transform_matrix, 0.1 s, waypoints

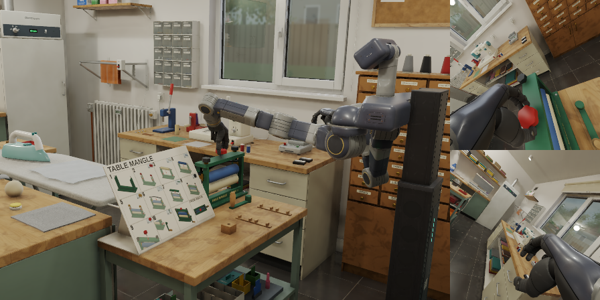R 461 -419 281, 55 -20 -81, 76 -28 58, 40, tips 15 19 124, 24 74 125, 6 74 125, -10 41 66, -22 39 59. L 659 102 222, 0 -1 -100, -28 96 -1, 40, tips 16 -19 124, 24 -74 125, 6 -74 126, -10 -42 56, -22 -42 51. Base. Camera -434 1604 644, 57 -79 -22, -81 -59 3
right matrix: 0.346 0.763 0.546 0.461 0.938 -0.280 -0.202 -0.419 -0.001 0.582 -0.813 0.281; gripper: 0.040; thumb: 0.015 0.019 0.124; index: 0.024 0.074 0.125; middle: 0.006 0.074 0.125; ring: -0.010 0.041 0.066; little: -0.022 0.039 0.059
left matrix: -0.959 -0.284 0.000 0.659 -0.284 0.959 -0.005 0.102 0.001 -0.005 -1.000 0.222; gripper: 0.040; thumb: 0.016 -0.019 0.124; index: 0.024 -0.074 0.125; middle: 0.006 -0.074 0.126; ring: -0.010 -0.042 0.056; little: -0.022 -0.042 0.051
base: 0.000 0.000 0.000

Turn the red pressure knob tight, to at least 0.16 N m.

right matrix: 0.339 0.769 0.541 0.461 0.941 -0.278 -0.195 -0.419 0.001 0.575 -0.818 0.281; middle: 0.006 0.074 0.124
left matrix: -0.940 -0.342 0.000 0.659 -0.342 0.940 -0.005 0.101 0.002 -0.004 -1.000 0.223; gripper: 0.043; thumb: 0.016 -0.017 0.124; index: 0.024 -0.077 0.125; middle: 0.006 -0.077 0.125; little: -0.022 -0.042 0.052
